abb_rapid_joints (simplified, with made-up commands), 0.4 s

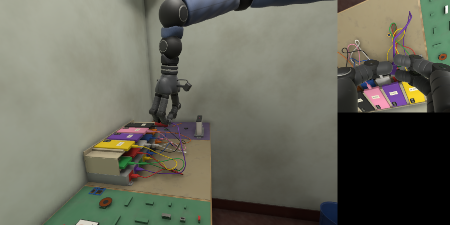R joints 103 19 -113 97 -69 2 83, 808 -19 1021, 13 -2 -99, 11 99 -1, 2, tips 0 -14 159, 15 9 162, -15 13 161. Torso joints 806. Base. Camera 495 499 1200, 49 -84 -23, -87 -49 -5
MoveAbsJ [102.9,18.8,-113.3,96.8,-69.2,2.0,83.4], v10, fine, tool0;
g_MoveTo 1.9;
Set_thumb [0.0,-13.7,159.3];
Set_index [15.2,8.6,161.8];
Set_middle [-15.2,12.9,161.2];
Set_torso [806.4];
Set_base [0.0,0.0,0.0];

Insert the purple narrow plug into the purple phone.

MoveAbsJ [101.9,19.1,-114.7,93.3,-67.0,2.4,74.0], v100, fine, tool0;
g_MoveTo 0.0;
Set_thumb [0.0,5.3,146.2];
Set_index [15.2,-9.5,150.8];
Set_middle [-15.2,-4.1,151.2];
